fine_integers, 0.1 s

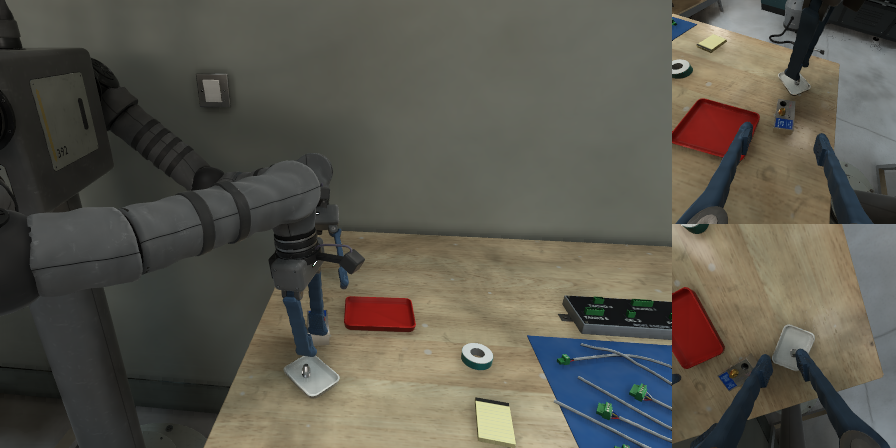R 568 -307 74, 11 -2 -99, -37 -93 -2, 37. L 580 -138 73, 0 -71 -71, -100 0 0, 95. Camera 573 -866 528, 6 91 -41, 100 -6 0
56824,-30748,7422,30789,-5985,1694,3726,57997,-13787,7323,17609,-17586,7241,9547

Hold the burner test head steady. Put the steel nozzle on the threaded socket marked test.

56514,-32030,7228,29186,-11501,527,3226,57994,-13787,7322,17603,-17579,7239,9547
